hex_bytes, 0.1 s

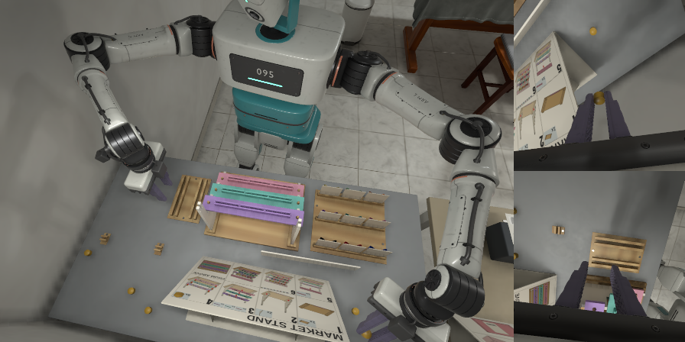R -292 722 320, -1 100 0, 19 0 98, 40. L 235 706 -43, -25 93 -28, 74 0 -67, 19. Base. Camera 1730, -2 88 47, 100 2 0

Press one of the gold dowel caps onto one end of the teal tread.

800800800800800800B0D7A17AF6EF800800800FEF800800800
